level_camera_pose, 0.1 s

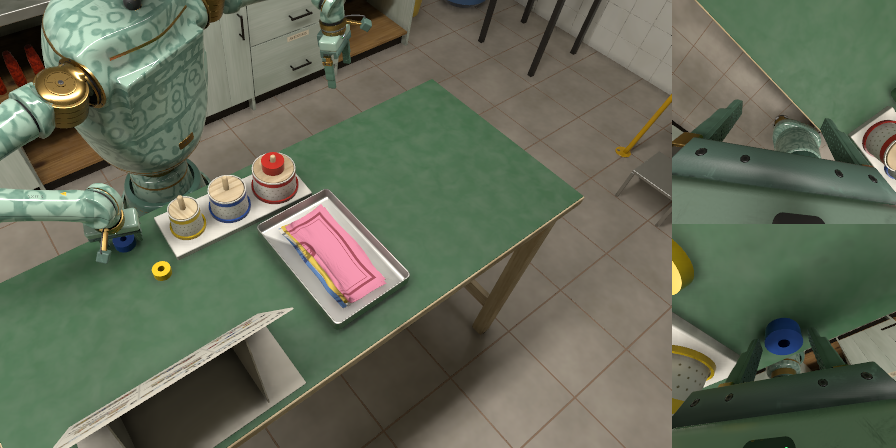R -460 1040 727, -9 95 29, -96 -1 -29, 65. L 53 889 1203, 17 98 -6, -34 0 -94, 110. Base. Camera 1905, 4 80 60, 100 -5 0
R385760432491595529404499471065 L513722551517598494466500406110 B500500500

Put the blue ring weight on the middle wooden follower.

R385762432491595529404499472065
